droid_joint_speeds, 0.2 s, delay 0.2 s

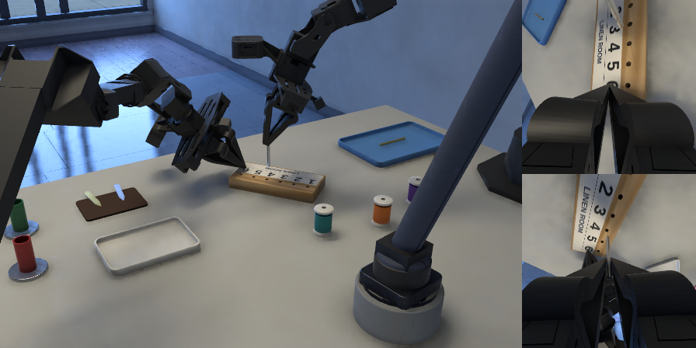R joints 53 12 103 2 40 -1, 343 -84 96, 24 35 -90, -80 60 2, 4. L joints 47 55 48 41 64 52, 403 -71 31, -24 -61 -75, -42 77 -49, 0. Camera -310 451 445, 70 -56 -44, -63 -78 -1

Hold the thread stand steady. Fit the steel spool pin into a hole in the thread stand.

[-0.02, 0.12, -0.06, 0.04, -0.01, -0.06, 1.00, 0.00, 0.00, 0.00, 0.00, 0.00, 0.00, 1.00]
